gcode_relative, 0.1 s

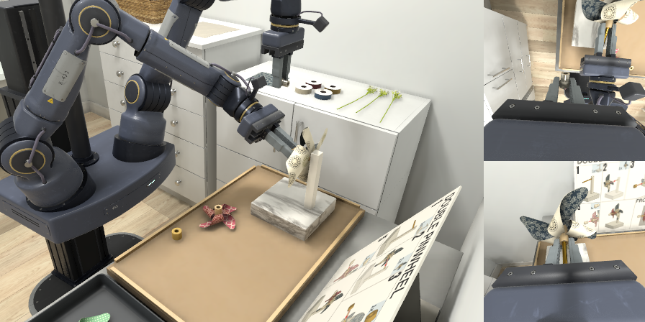R 587 99 183, 90 -12 -42, -13 -99 0, 16. L 494 211 295, 1 0 -100, -12 -99 0, 19. Base. Camera 863 -612 600, -42 75 -51, 86 51 3

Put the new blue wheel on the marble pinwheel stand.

T1 G91 G1 X0.5 Y0.0 Z0.0 A0.0 B0.0 C0.0 S36.3
T2 G91 G1 X0.0 Y0.0 Z0.0 A0.0 B0.0 C0.0 S0.0
